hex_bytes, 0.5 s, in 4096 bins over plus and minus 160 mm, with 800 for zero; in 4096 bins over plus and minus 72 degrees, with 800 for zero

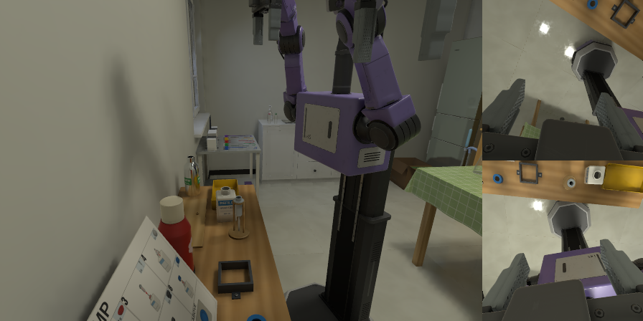R 70 -103 807, 0 100 0, -34 0 94, 94. L 210 -30 386, 5 100 4, -38 -2 93, 94. Base. Camera 564, 0 31 95, 100 1 0

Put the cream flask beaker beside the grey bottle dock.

800800800800800800000BD88D9E2D8136E475F000800800800
